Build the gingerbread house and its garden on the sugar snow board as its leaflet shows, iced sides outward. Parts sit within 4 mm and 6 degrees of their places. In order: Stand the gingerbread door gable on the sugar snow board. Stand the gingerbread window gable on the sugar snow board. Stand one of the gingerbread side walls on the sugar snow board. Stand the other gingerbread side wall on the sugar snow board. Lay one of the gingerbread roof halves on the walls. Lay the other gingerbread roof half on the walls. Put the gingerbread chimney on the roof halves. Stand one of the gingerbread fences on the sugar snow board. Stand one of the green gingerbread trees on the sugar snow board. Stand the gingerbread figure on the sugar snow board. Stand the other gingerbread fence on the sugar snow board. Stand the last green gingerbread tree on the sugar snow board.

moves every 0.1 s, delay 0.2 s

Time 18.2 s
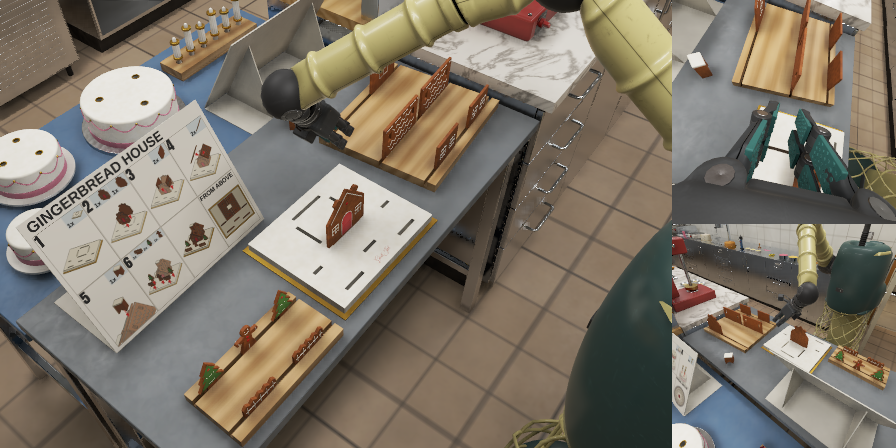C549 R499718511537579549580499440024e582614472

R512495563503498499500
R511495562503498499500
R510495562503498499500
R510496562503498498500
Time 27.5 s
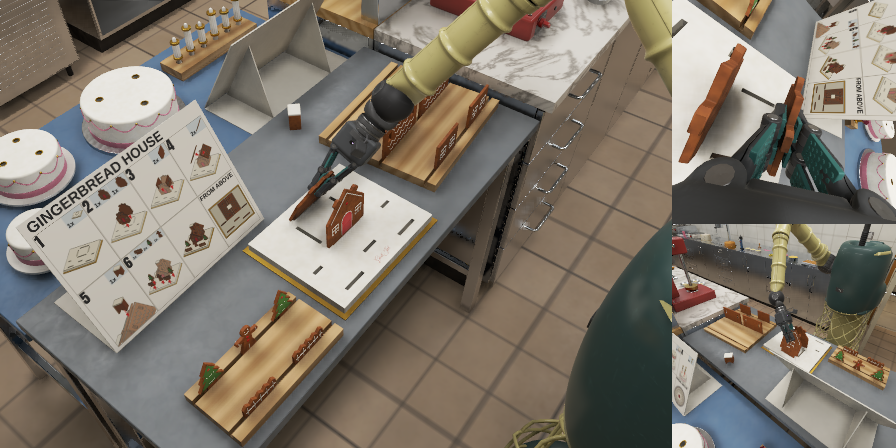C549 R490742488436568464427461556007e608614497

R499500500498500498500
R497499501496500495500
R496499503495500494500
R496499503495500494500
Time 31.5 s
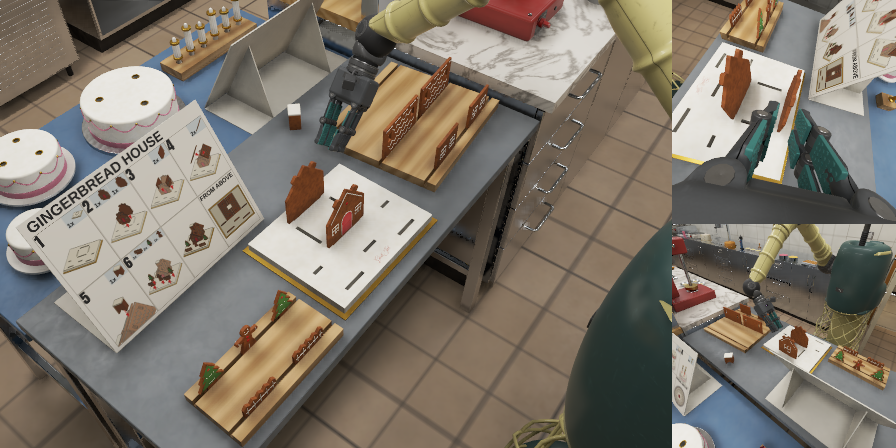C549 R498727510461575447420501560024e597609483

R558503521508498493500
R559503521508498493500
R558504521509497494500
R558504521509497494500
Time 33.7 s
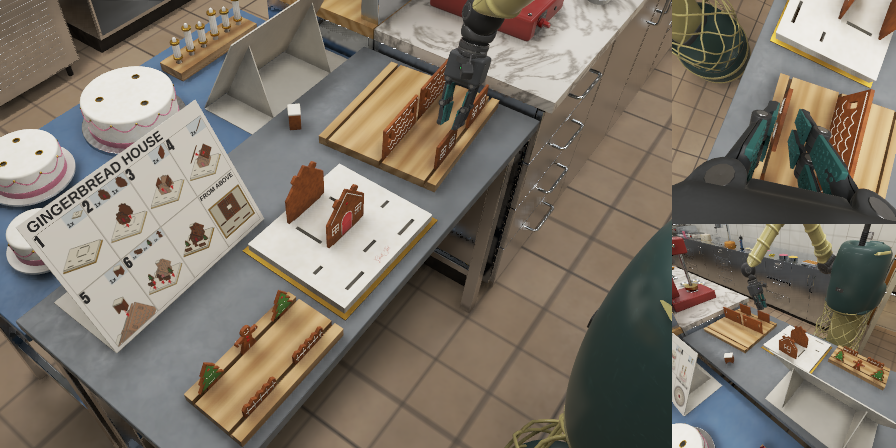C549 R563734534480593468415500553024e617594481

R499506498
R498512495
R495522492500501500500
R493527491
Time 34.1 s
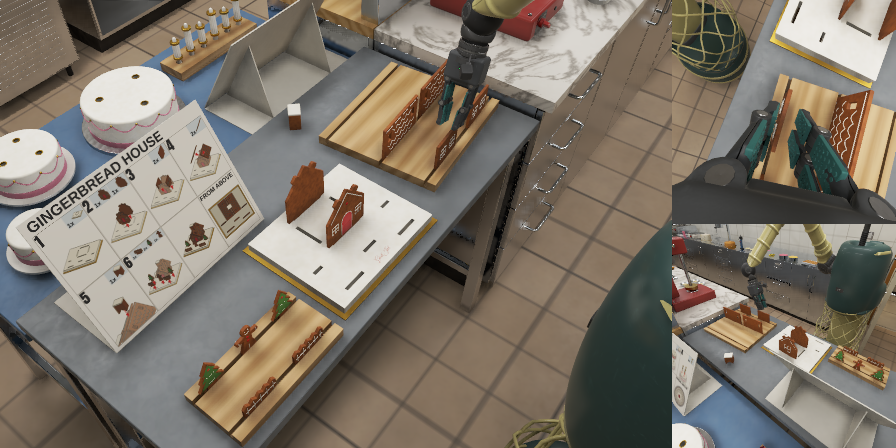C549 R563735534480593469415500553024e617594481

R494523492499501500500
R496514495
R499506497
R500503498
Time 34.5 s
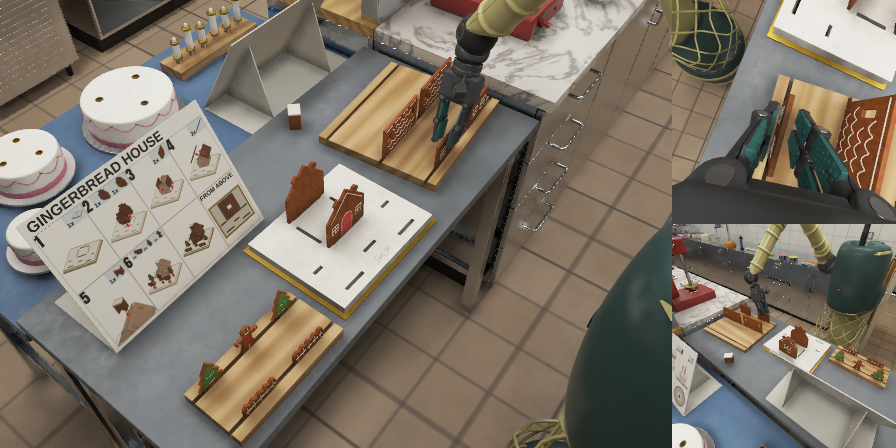C549 R560745530480593468416500554024e613599484

hold
hold
R500500500500500500484
hold
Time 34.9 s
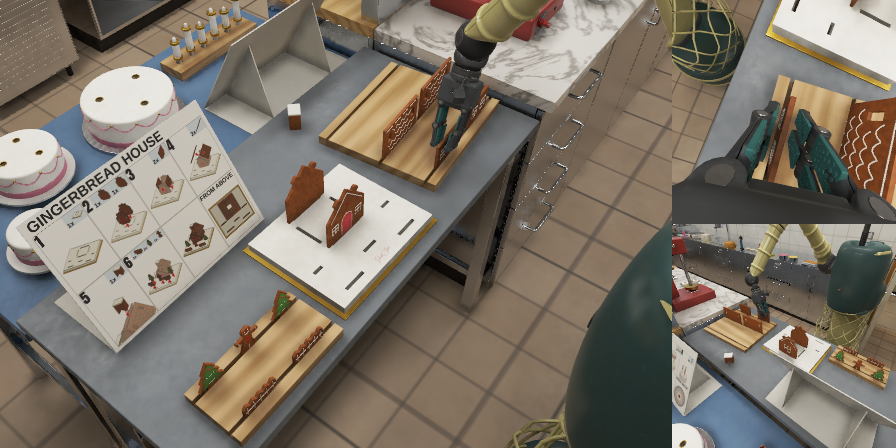C549 R560747530480592468416500554024e613600485

hold
hold
hold
hold
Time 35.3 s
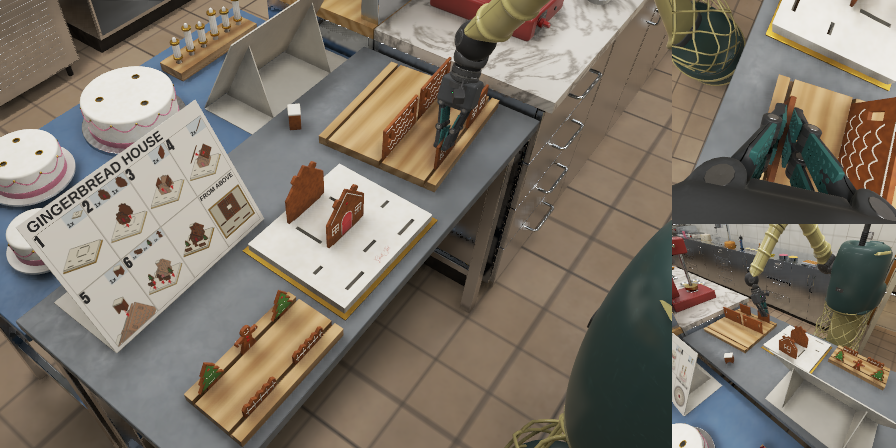C549 R560747530480592468416500554007e613600485

R499491499
R499481499501499500500
R499465498501497500500
R497451496501494501500
R491444492501486502500
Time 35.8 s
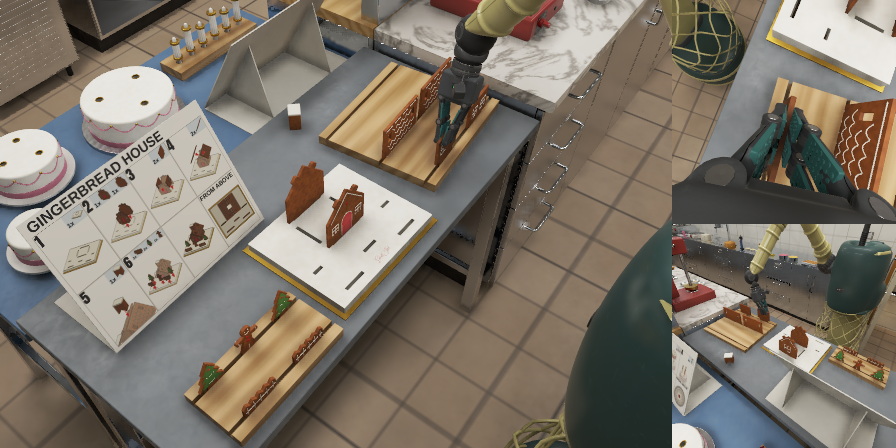C549 R560742530480593468415500553007e614597483

R485445488501477502500
R480454484501471503500
R478463482501468504500
R478472482501467505500
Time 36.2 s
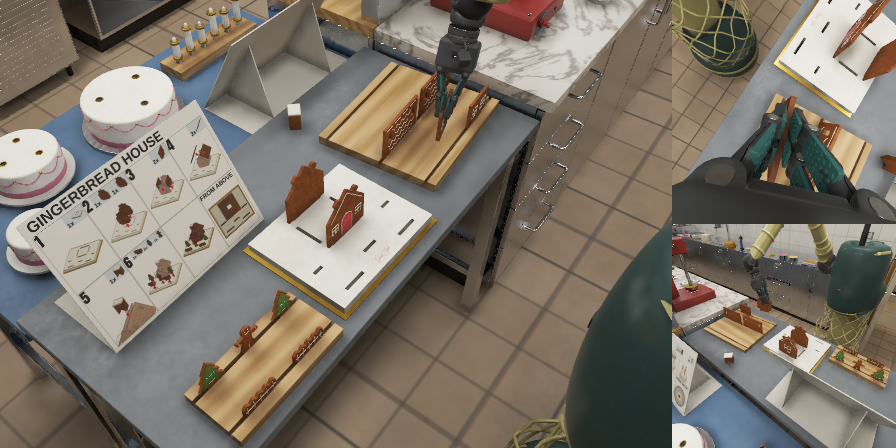C549 R555719526486593466405497531007e618588473

R478477482500466505500
R477482481499466504500e495504501
R476485481499467504500e492505502
R476488480498467504500e491506504
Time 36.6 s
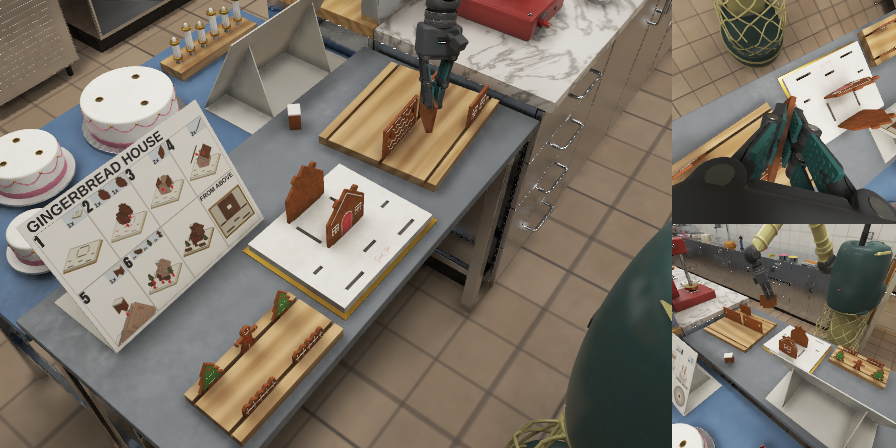C549 R546707518497593462402490482007e620586471

R476489480498467505500
R475491480497467504500
R475493479497467504500
R475495479497467503500
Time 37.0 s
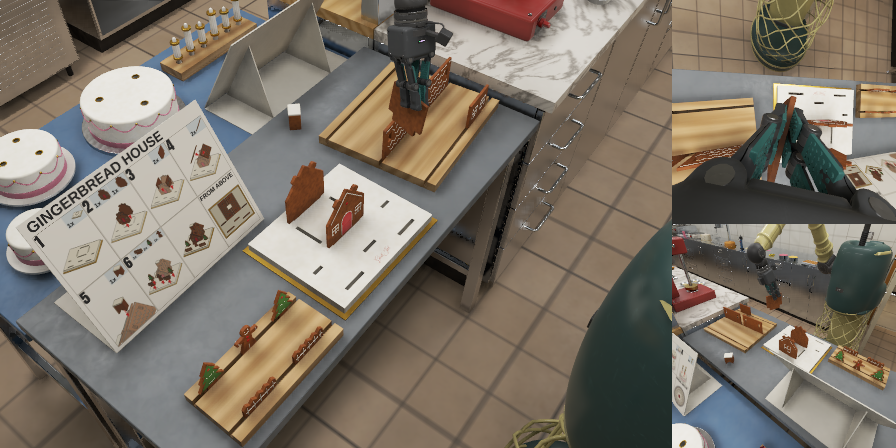C549 R536702510510592462424483438007e616588472

R475495479496467503500
R475497479495467503500
R475498479495467502500
R474499479496468501500
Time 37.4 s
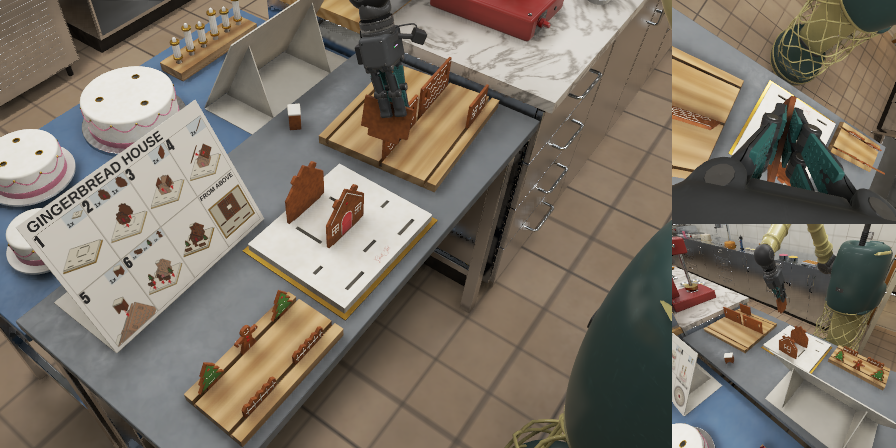C549 R525700500525591466464476410007e609593473

R474500479496468501500
R475501479495467501500
R475503480495467500500
R475504480496467499500
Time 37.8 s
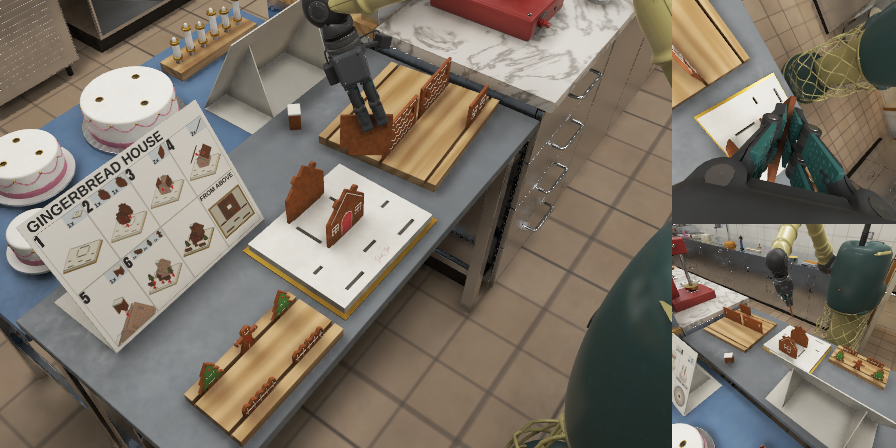C549 R513700490539589477517468407007e597601472

R474504479496467499500
R474504479496467498500
R475506480496467498500
R475508480497467497500
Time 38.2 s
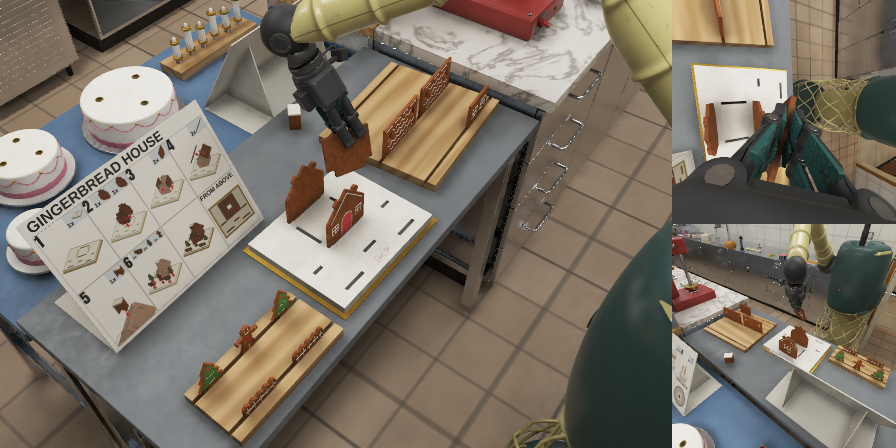C549 R503701483548587491553463424007e588606469

R475509481497467497500
R475510481498467497500
R476511481498467496500
R476512481499467496500
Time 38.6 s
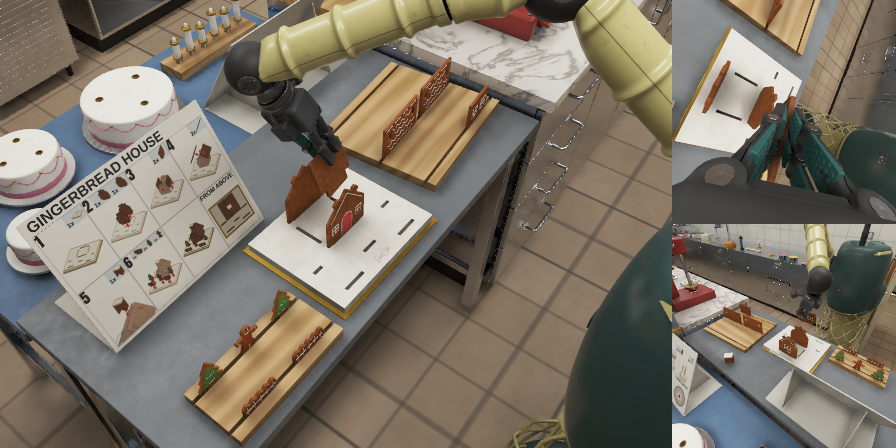C549 R492704475551585511581457460007e577613462

R476513482499466496500e484510483
R477515483500466496500e487509485
R477517483500467496500e489512493
R477520483501467496500e490514500
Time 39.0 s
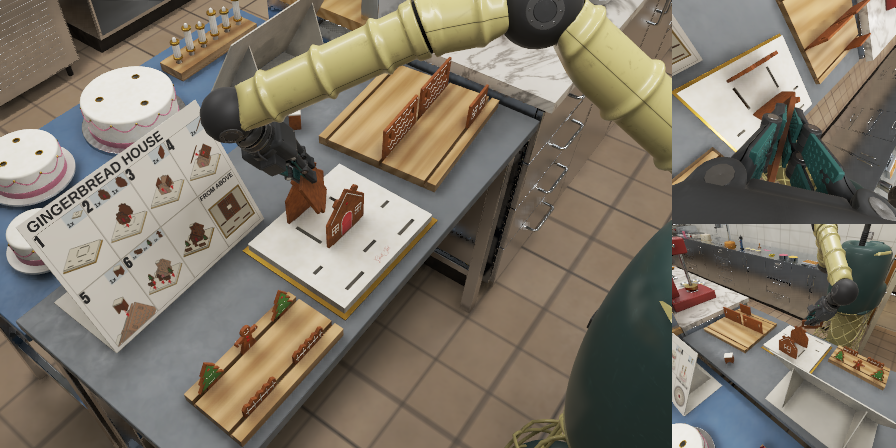C549 R482710467545582534587450504007e569618454

R477525485501467496500e492517507
R479534487501468497500e490521509
R482541491502470498500e491525515
R492548501502474498500e496525523
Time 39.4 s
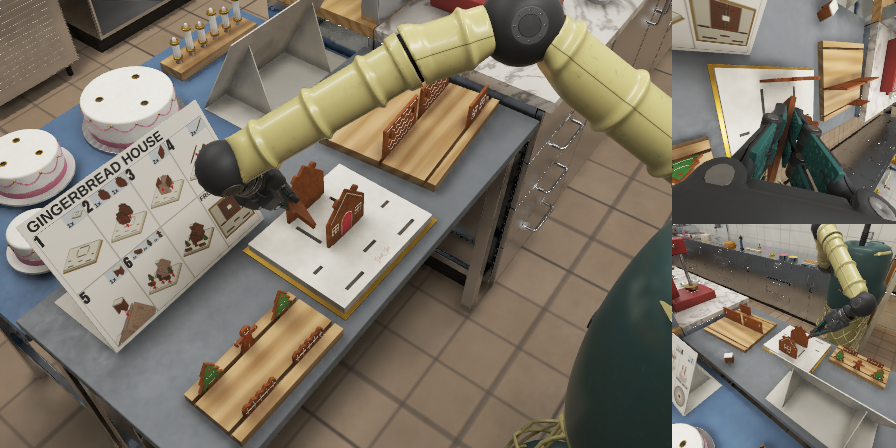C549 R472720460529579554571445543007e564624453

R503550512501481499500e500520524
R510540516501489500500e503511518
R511526514500495500500e504505513
R507512508e503502508
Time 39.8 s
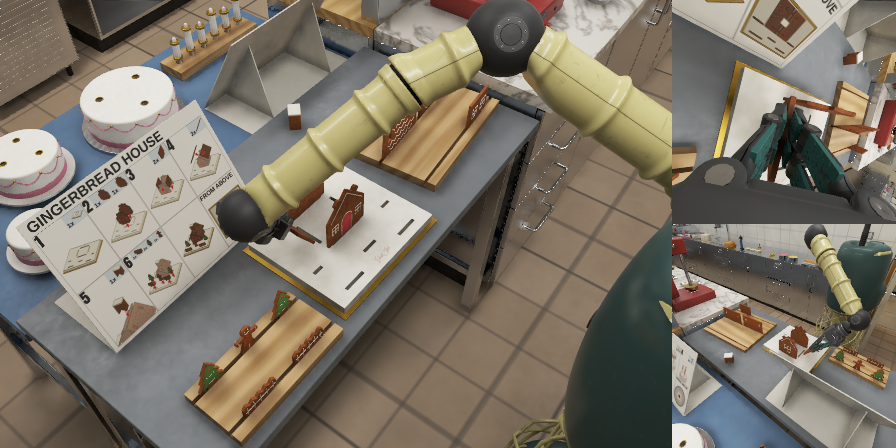C549 R470740461512577563551441563007e561634460

R503504503e502501504
Re501500502
hold
R501500500
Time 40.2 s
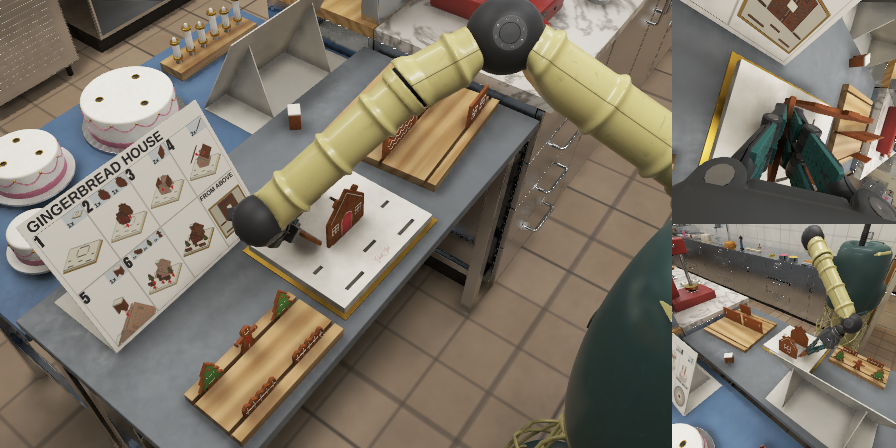C549 R472744464510577563549441564007e562636464

hold
R500500500
hold
hold
R500498500501499502500
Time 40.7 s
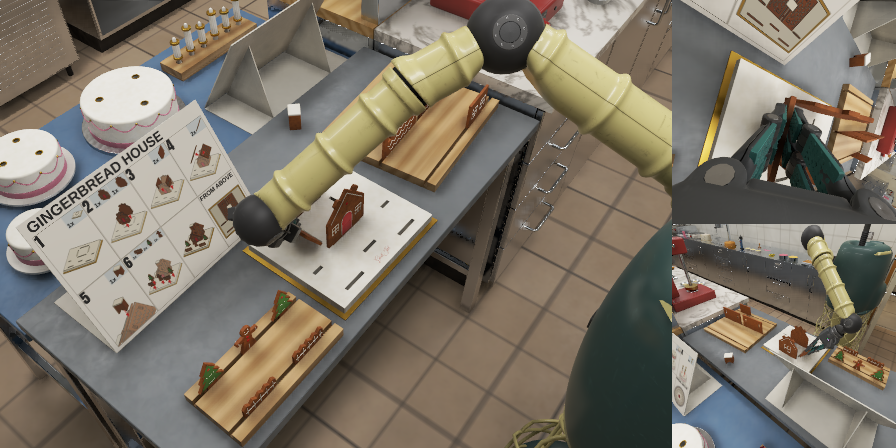C549 R472744464510577563550441564007e562636464

R500496500503497503500
R499495499505495506500
R499495499506493508500
R499498499505494506500
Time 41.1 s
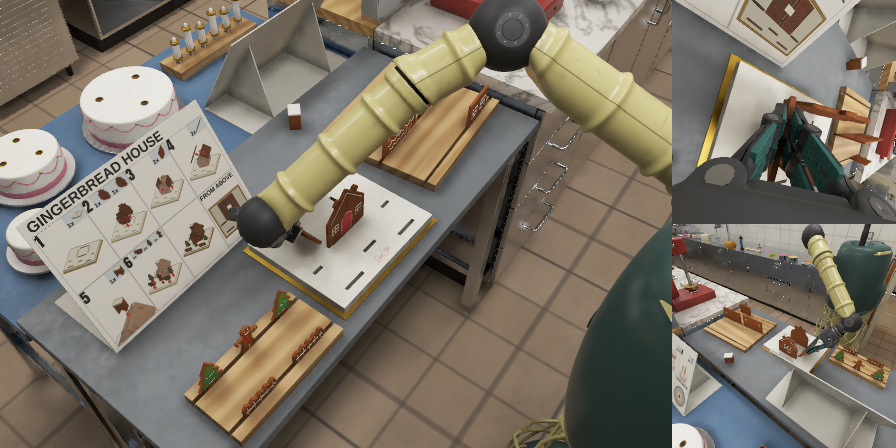C549 R472743464506576565550441564007e563634464

R500501499503496504500
R499502500502498502500
hold
hold
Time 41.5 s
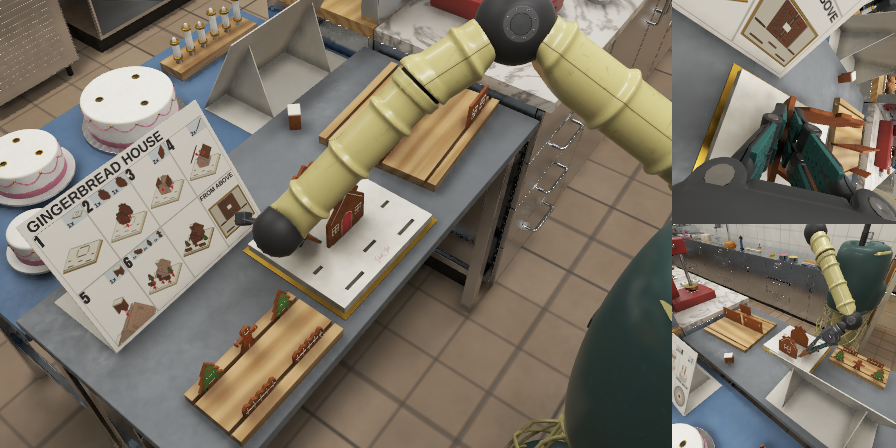C549 R472743464494572570550442564007e564630461

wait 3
R501500500
R502501501
R503503502e501503505
R503504503
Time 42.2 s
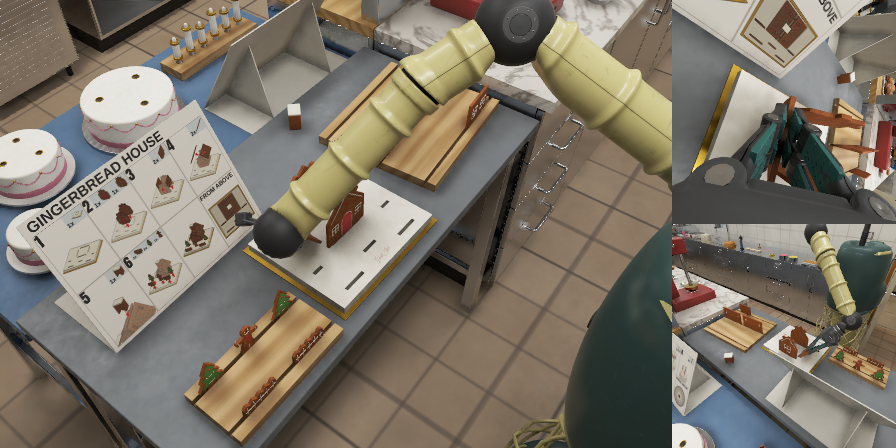C549 R472743464494571570550441564007e564630461

R503504503
R503503502
R502503501
R500503501
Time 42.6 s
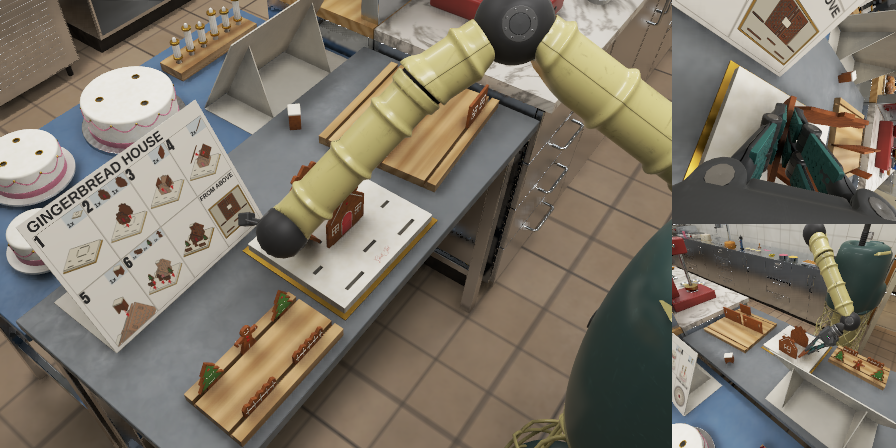C549 R473745465494571570550441564007e564630462

R499502501
hold
R500500500501499501500
R501500499502498503500
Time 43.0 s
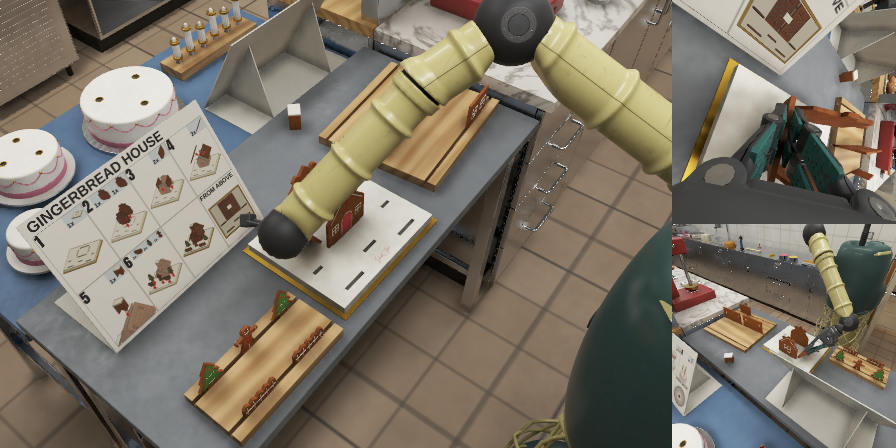C549 R473746466494571570550441564007e564631462

R502500499501498504500
R503500499500498504500
R504499501497498504500
R504499502494499505500
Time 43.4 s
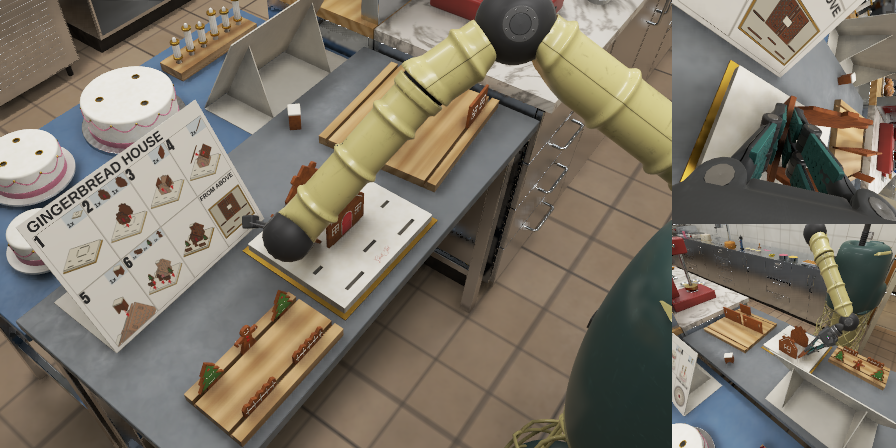C549 R473746466490570571550442564007e564630462

R504498504493500506500
R504498504493500505500e514497519
R504498504493500505500e514498520
R504499504494500505500e514498519
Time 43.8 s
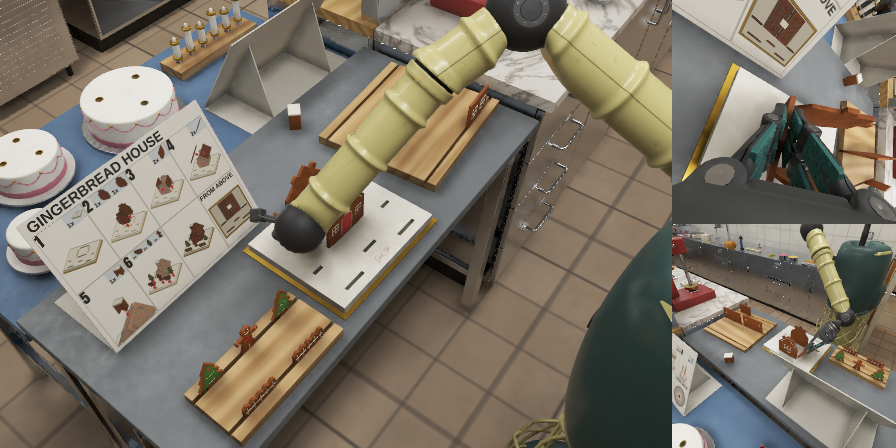C549 R475745466483574565554452569007e570626469

R504499504494500505500
R504499504494500504500
R503499504494501504500
R504499504494501505500
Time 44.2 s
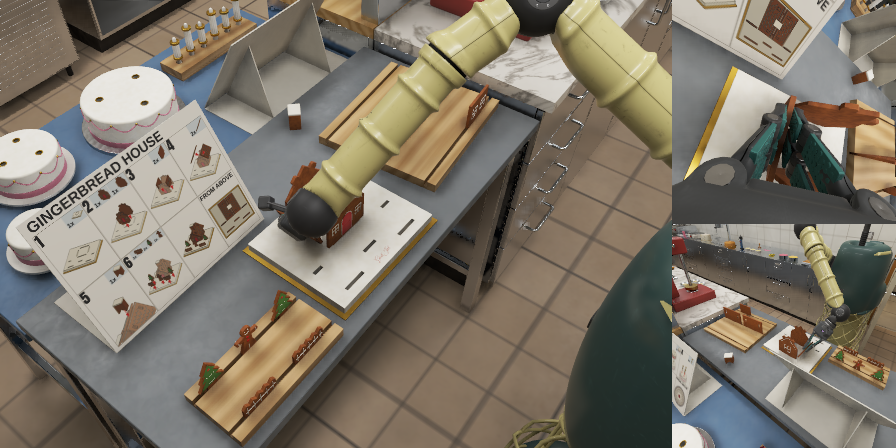C549 R476745468478578559557461573007e575626474

R504500504494500505500
R503500504494500504500
R503500504494500504500
R503500504494500505500e515503519
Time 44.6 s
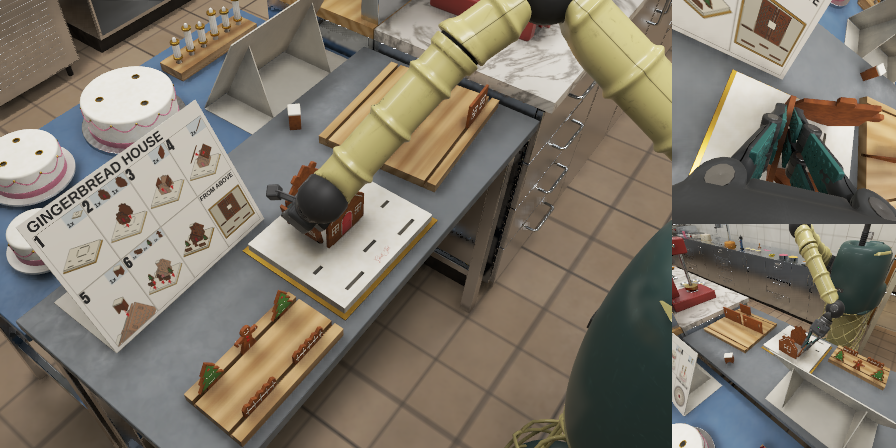C549 R478744469473581552559472575007e580625481

R504501504494500505500
R504502505494500504500
R503503505494500504500
R503504505494501504500
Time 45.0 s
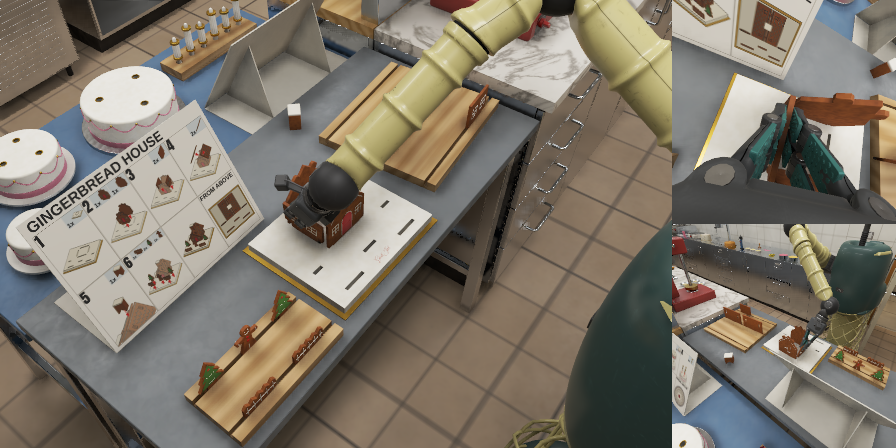C549 R479744471467583545561482578007e586625488

R504505506494501504500
R505506507494501503500
R499501500501501499500
R498501498502501497500
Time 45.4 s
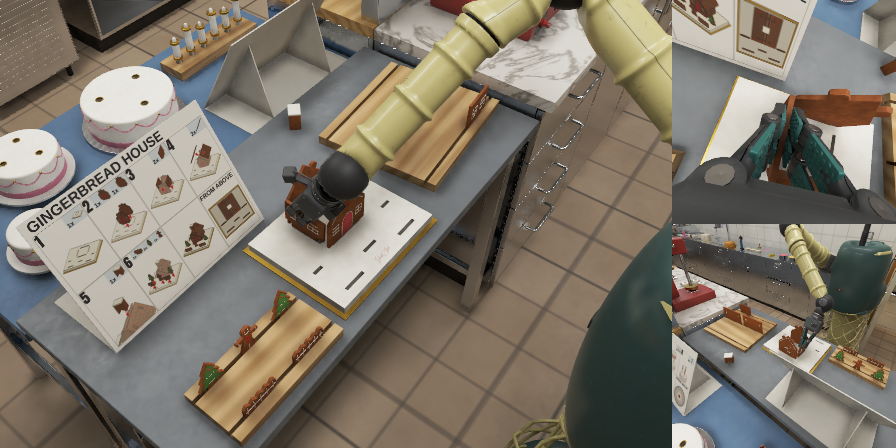C549 R480744472461584538561492579008e591626494

hold
hold
R500501502
hold
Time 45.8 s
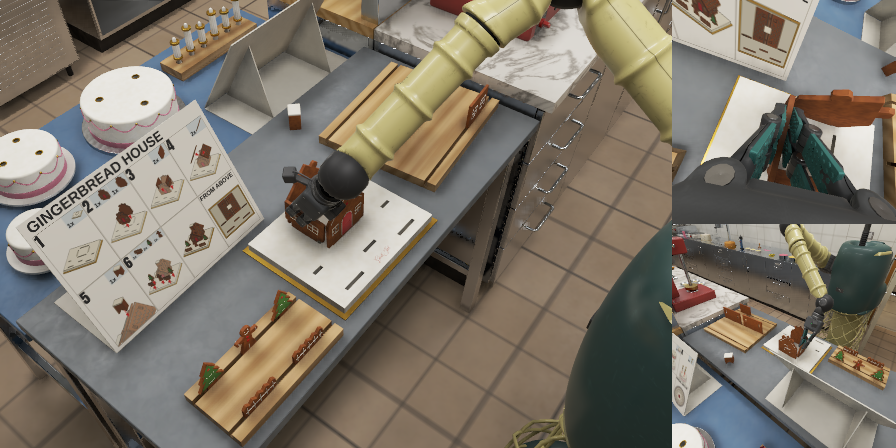C549 R480744472462584538560491580008e591626493

hold
R499500500499502500500
R498496499
R496496497502502497500
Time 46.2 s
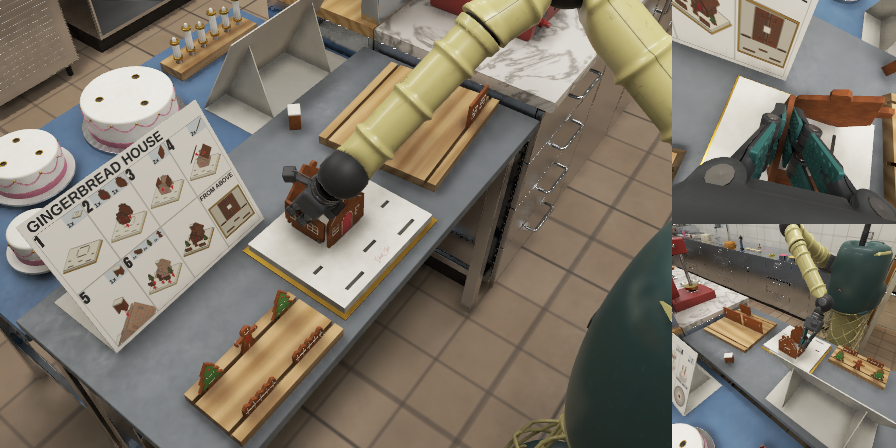C549 R480744472462584538560491579008e591626493

R493498493507502493500e480498480
R489501490512502488500e467500466
R488502488516502484500e458502454
R488502488517502483500e456506450
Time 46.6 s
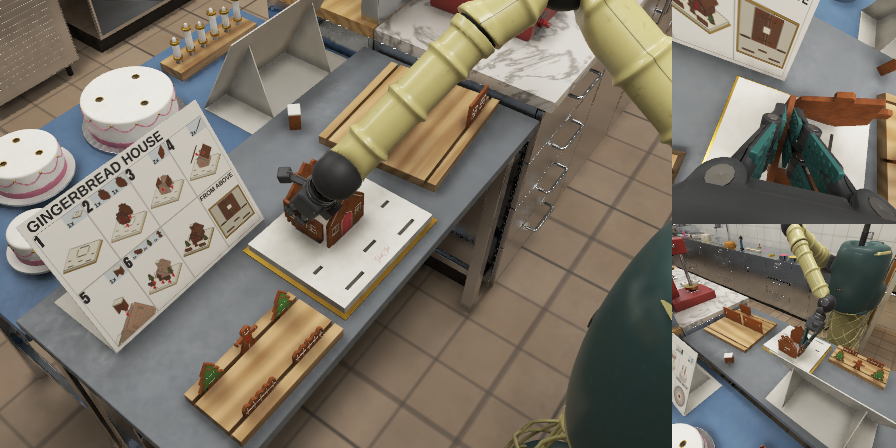C549 R478743471467584542561485578007e587625489

R490501489517502483500e460509452
R491501491513502486500
R492501492509501491500
R494500494506501495500
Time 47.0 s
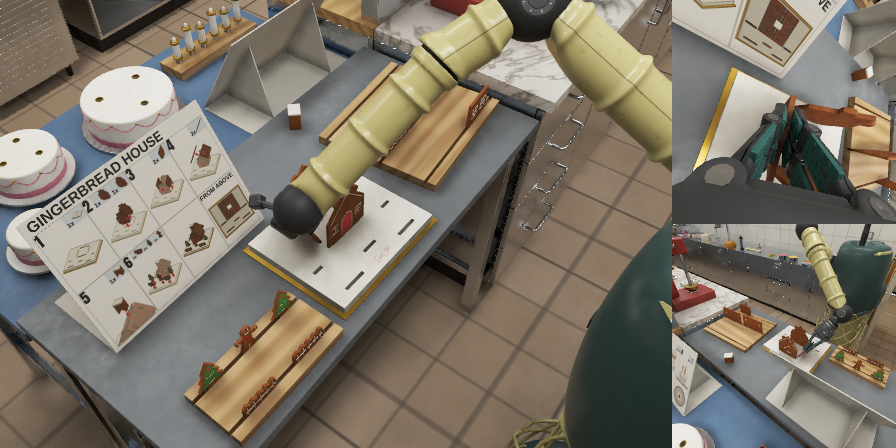C549 R474743467488577562555453569007e570627469

hold
hold
hold
hold
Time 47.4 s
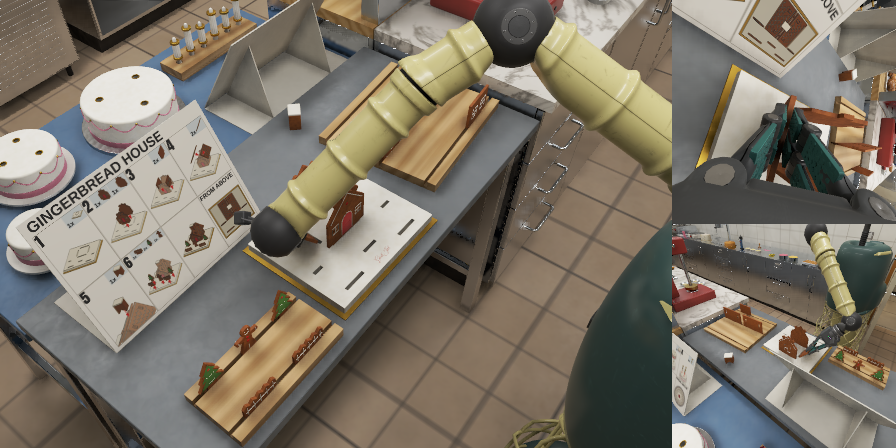C549 R471744464496572569551442563007e563630460

R500500499
hold
hold
hold
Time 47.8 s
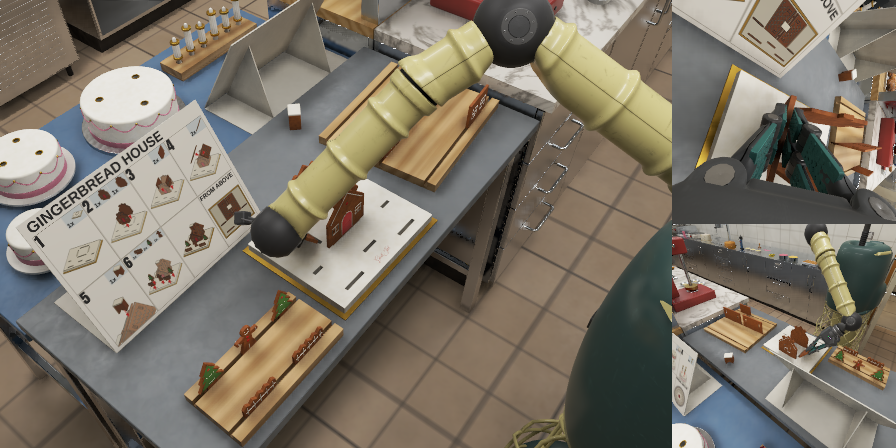C549 R471744464496572569551442563007e563630460

R501500501500499500500
R503501501
R504503502500498500500
R503504502
R502504502
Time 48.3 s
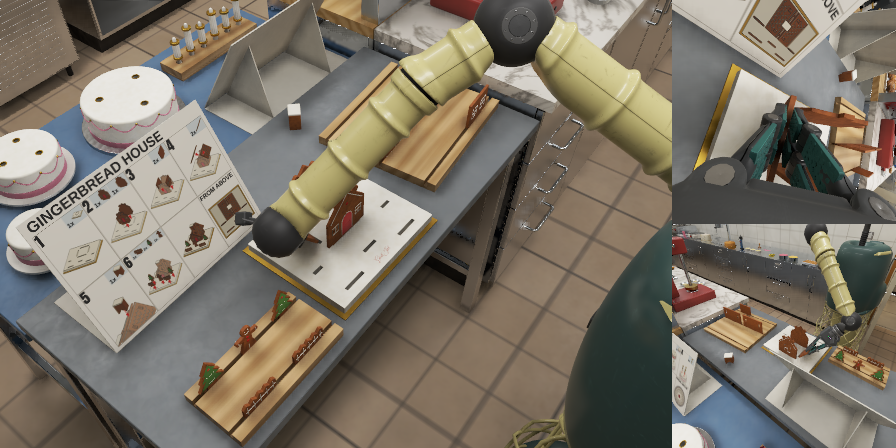C549 R472744464495572569551442564007e564630461

R502504501
R501503501
R499501501
R499500500501500501500
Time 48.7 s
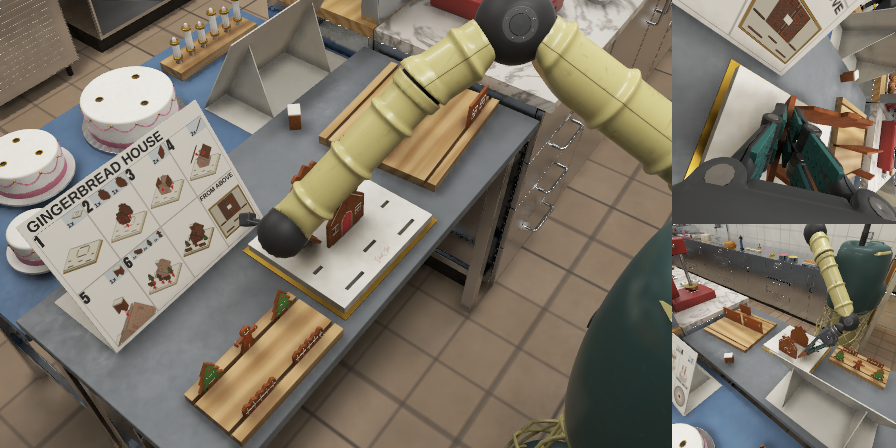C549 R473746465494572569550442564007e564630461

R500500499501499502500
R502500499502498503500
R503500499501498503500
R503500499499498504500e506496506
